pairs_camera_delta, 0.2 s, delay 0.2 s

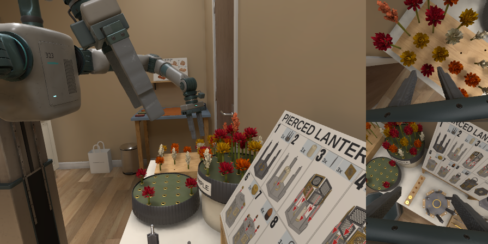R -69 -30 399, 40 85 34, 37 19 -91, 128. L 78 68 1133, 20 98 8, -70 20 -68, 53. Base. Camera 475, -5 -97 -23

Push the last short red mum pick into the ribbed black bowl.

R: position x=+0 y=+0 z=+0 | L: position x=+3 y=+53 z=+12 rotation rx=+0.0 ry=+0.0 rz=-0.1 | base forward=+0 left=+0 turn_left=+0.0
